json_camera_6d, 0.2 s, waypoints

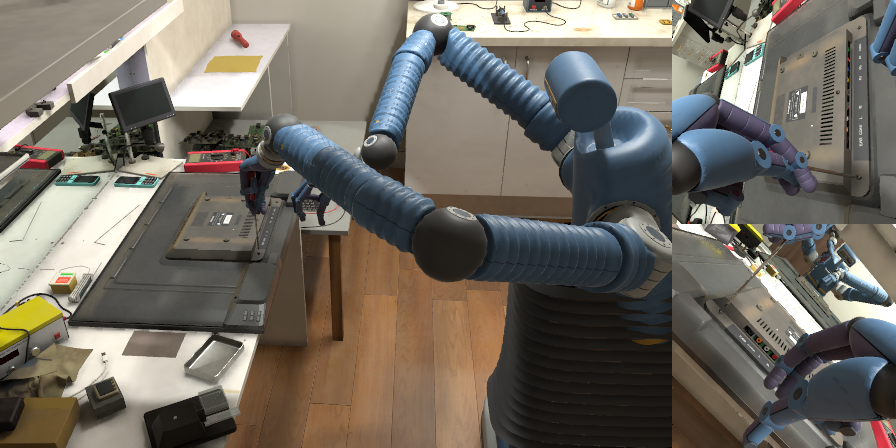R -57 -17 1696, -32 81 49, -95 -25 -19, 35, tips 15 17 144, 24 66 142, 7 66 142, -8 32 70. L -176 -33 1546, -12 90 42, 58 40 -71, 0, tips 16 -50 142, 24 -36 140, 5 -46 142, -9 -36 58. Camera 952, -3 -85 -52
{"right": {"position": [-0.057, -0.017, 1.696], "rotation": [0.035, 0.522, -0.852, -0.947, -0.254, -0.195], "gripper": 0.035, "thumb": [0.015, 0.017, 0.144], "index": [0.024, 0.066, 0.142], "middle": [0.007, 0.066, 0.142], "ring": [-0.008, 0.032, 0.070]}, "left": {"position": [-0.176, -0.033, 1.546], "rotation": [0.805, -0.160, 0.571, 0.581, 0.405, -0.706], "gripper": 0.000, "thumb": [0.016, -0.050, 0.142], "index": [0.024, -0.036, 0.140], "middle": [0.005, -0.046, 0.142], "ring": [-0.009, -0.036, 0.058]}}

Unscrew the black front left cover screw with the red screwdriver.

{"right": {"position": [-0.057, -0.016, 1.697], "rotation": [0.037, 0.521, -0.852, -0.947, -0.253, -0.196], "gripper": 0.035, "thumb": [0.015, 0.017, 0.144], "index": [0.024, 0.066, 0.142], "middle": [0.007, 0.066, 0.142], "ring": [-0.008, 0.031, 0.070]}, "left": {"position": [-0.191, -0.028, 1.544], "rotation": [0.988, 0.151, 0.016, -0.065, 0.516, -0.854], "gripper": 0.000, "thumb": [0.018, -0.076, 0.134], "index": [0.018, -0.028, 0.135], "middle": [0.004, -0.026, 0.132], "ring": [-0.009, -0.036, 0.058]}}
